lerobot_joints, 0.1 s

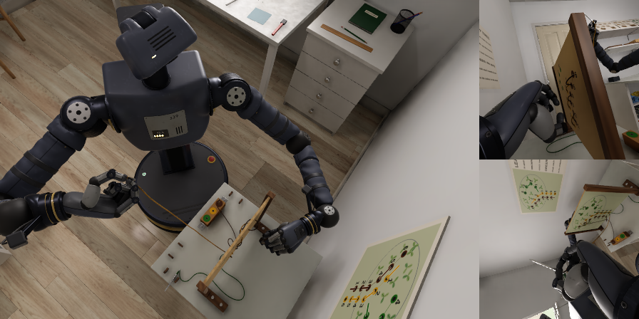R joints 70 52 -29 114 -41 59 -72, 379 -88 1235, -47 81 36, 53 59 -61, 0, tips 17 37 107, 20 51 109, 7 45 65, -10 41 58, -22 41 52. L joints 34 46 -21 85 137 -71 -53, 525 198 910, -9 -83 -55, -39 54 -75, 7, tips 17 -31 107, 18 -64 108, 6 -43 74, -10 -40 66, -21 -39 59. Torso joints 549. Base. Camera 645 14 1791, -40 20 -89, 28 96 9
{"right_j1.pos": 69.9, "right_j2.pos": 51.9, "right_j3.pos": -28.7, "right_j4.pos": 114.0, "right_j5.pos": -41.4, "right_j6.pos": 59.0, "right_j7.pos": -72.1, "right_grip.pos": 0, "right_thumb_x.pos": 17.4, "right_thumb_y.pos": 37.4, "right_thumb_z.pos": 106.5, "right_index_x.pos": 19.9, "right_index_y.pos": 51.4, "right_index_z.pos": 108.6, "right_middle_x.pos": 6.5, "right_middle_y.pos": 44.9, "right_middle_z.pos": 64.7, "right_ring_x.pos": -10.3, "right_ring_y.pos": 41.1, "right_ring_z.pos": 57.6, "right_little_x.pos": -21.7, "right_little_y.pos": 41.0, "right_little_z.pos": 52.3, "left_j1.pos": 33.8, "left_j2.pos": 46.1, "left_j3.pos": -20.5, "left_j4.pos": 84.8, "left_j5.pos": 136.9, "left_j6.pos": -70.7, "left_j7.pos": -52.8, "left_grip.pos": 8, "left_thumb_x.pos": 17.4, "left_thumb_y.pos": -31.1, "left_thumb_z.pos": 106.5, "left_index_x.pos": 17.8, "left_index_y.pos": -63.7, "left_index_z.pos": 107.9, "left_middle_x.pos": 6.5, "left_middle_y.pos": -43.4, "left_middle_z.pos": 74.2, "left_ring_x.pos": -9.6, "left_ring_y.pos": -40.0, "left_ring_z.pos": 65.9, "left_little_x.pos": -21.4, "left_little_y.pos": -39.1, "left_little_z.pos": 59.1, "t1.pos": 548.6, "forward.pos": 0.0, "left.pos": 0.0, "turn_left.pos": 0.0}

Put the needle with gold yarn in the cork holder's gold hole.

{"right_j1.pos": 69.9, "right_j2.pos": 51.8, "right_j3.pos": -28.8, "right_j4.pos": 114.0, "right_j5.pos": -41.4, "right_j6.pos": 59.0, "right_j7.pos": -72.2, "right_grip.pos": 0, "right_thumb_x.pos": 17.6, "right_thumb_y.pos": 42.3, "right_thumb_z.pos": 103.9, "right_index_x.pos": 20.4, "right_index_y.pos": 46.6, "right_index_z.pos": 105.6, "right_middle_x.pos": 6.6, "right_middle_y.pos": 44.9, "right_middle_z.pos": 64.6, "right_ring_x.pos": -10.5, "right_ring_y.pos": 41.3, "right_ring_z.pos": 57.5, "right_little_x.pos": -21.3, "right_little_y.pos": 41.0, "right_little_z.pos": 52.1, "left_j1.pos": 33.8, "left_j2.pos": 46.1, "left_j3.pos": -20.5, "left_j4.pos": 84.8, "left_j5.pos": 136.9, "left_j6.pos": -70.7, "left_j7.pos": -52.8, "left_grip.pos": 8, "left_thumb_x.pos": 17.4, "left_thumb_y.pos": -31.2, "left_thumb_z.pos": 106.5, "left_index_x.pos": 18.0, "left_index_y.pos": -63.9, "left_index_z.pos": 107.7, "left_middle_x.pos": 6.5, "left_middle_y.pos": -43.5, "left_middle_z.pos": 74.4, "left_ring_x.pos": -9.6, "left_ring_y.pos": -40.0, "left_ring_z.pos": 66.1, "left_little_x.pos": -21.3, "left_little_y.pos": -39.1, "left_little_z.pos": 59.2, "t1.pos": 548.6, "forward.pos": 0.0, "left.pos": 0.0, "turn_left.pos": 0.0}
